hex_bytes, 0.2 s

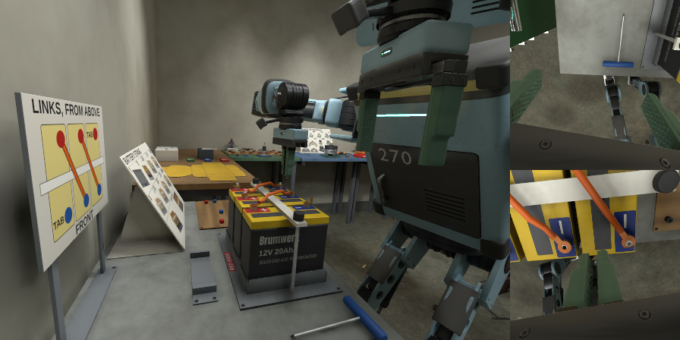R 99 127 679, 1 100 0, -41 0 91, 8. L 169 19 292, 1 100 0, -11 0 99, 110. Base. Camera 352, 1 19 98, 100 -5 0

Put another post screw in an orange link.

83E69B839800800800FEE800800800800800800011800800800
